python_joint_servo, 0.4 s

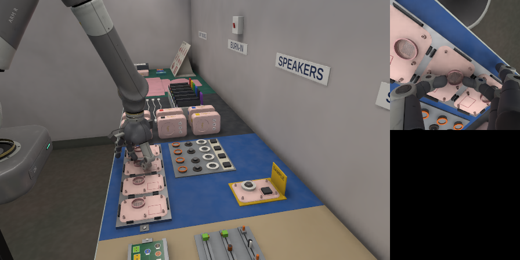R joints -21 27 4 131 0 27 -108, 410 187 821, -4 7 -100, -49 87 8, 30, tips 0 -28 157, 30 98 174, 0 25 161, -30 99 174. Torso joints 730. Base. Camera 419 -644 1307, 22 89 -41, 97 -25 -2
arm.servo_j([-0.368, 0.468, 0.070, 2.278, 0.006, 0.470, -1.888])
arm.gripper.move(0.030)
arm.move_thumb(0.000, -0.028, 0.157)
arm.move_index(0.030, 0.098, 0.174)
arm.move_middle(0.000, 0.025, 0.161)
arm.move_ring(-0.030, 0.099, 0.174)
torso.move(0.730)
base.move(0.000, 0.000, 0.000)

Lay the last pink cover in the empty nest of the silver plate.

arm.servo_j([-0.371, 0.472, 0.069, 2.277, 0.006, 0.466, -1.885])
arm.gripper.move(0.032)
arm.move_thumb(0.000, -0.030, 0.157)
arm.move_middle(0.000, 0.027, 0.161)
arm.move_ring(-0.030, 0.099, 0.173)
